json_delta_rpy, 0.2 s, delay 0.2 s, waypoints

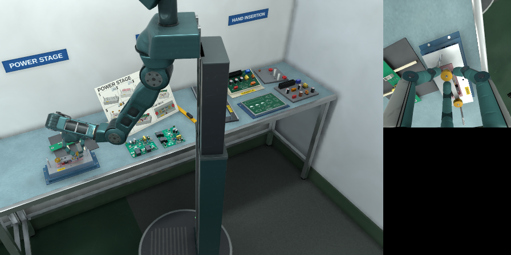R 489 -143 85, 0 0 -100, 44 90 0, 29, tips 0 -23 152, 20 11 152, -20 11 152. Base. Camera 27 1038 1145, -5 -78 -62, -100 7 -1

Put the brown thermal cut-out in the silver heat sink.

{"arm": {"position": {"x": 0.0, "y": 0.1, "z": 1.9}, "rotation": {"roll": 0.1, "pitch": 0.0, "yaw": 1.1}, "grip": 0.21, "thumb": {"thumb_x": 0.0, "thumb_y": -0.8, "thumb_z": 0.4}, "index": {"index_x": 1.4, "index_y": 1.1, "index_z": 0.5}, "middle": {"middle_x": -0.6, "middle_y": 0.9, "middle_z": 0.5}}, "base": {"forward": -0.1, "left": 0.0, "turn_left": -0.1}}
